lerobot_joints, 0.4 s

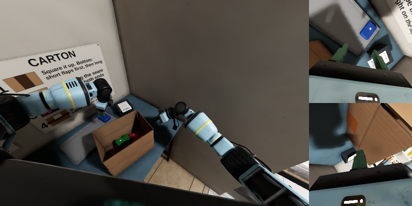R joints 56 7 -51 66 86 -63 -30, 500 95 143, -4 83 -55, -87 24 43, 0. L joints 88 52 -92 90 65 -87 -45, 515 397 174, 14 31 -94, 99 5 16, 73. Torso joints 517. Base. Head 9 41. Camera 95 13 649, 74 11 -66, 15 -99 0
{"right_j1.pos": 55.5, "right_j2.pos": 6.8, "right_j3.pos": -51.0, "right_j4.pos": 66.3, "right_j5.pos": 86.3, "right_j6.pos": -62.6, "right_j7.pos": -30.1, "right_grip.pos": 0, "left_j1.pos": 88.2, "left_j2.pos": 52.0, "left_j3.pos": -91.6, "left_j4.pos": 89.7, "left_j5.pos": 64.9, "left_j6.pos": -86.6, "left_j7.pos": -45.5, "left_grip.pos": 67, "t1.pos": 516.9, "forward.pos": 0.0, "left.pos": 0.0, "turn_left.pos": 0.0, "pan.pos": 8.5, "tilt.pos": 41.3}

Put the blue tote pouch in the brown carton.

{"right_j1.pos": 55.5, "right_j2.pos": 6.8, "right_j3.pos": -51.0, "right_j4.pos": 66.1, "right_j5.pos": 86.3, "right_j6.pos": -62.6, "right_j7.pos": -30.2, "right_grip.pos": 0, "left_j1.pos": 83.3, "left_j2.pos": 46.4, "left_j3.pos": -96.6, "left_j4.pos": 67.1, "left_j5.pos": 60.3, "left_j6.pos": -72.0, "left_j7.pos": -79.7, "left_grip.pos": 67, "t1.pos": 517.3, "forward.pos": 0.0, "left.pos": 0.0, "turn_left.pos": 0.0, "pan.pos": 8.7, "tilt.pos": 41.4}
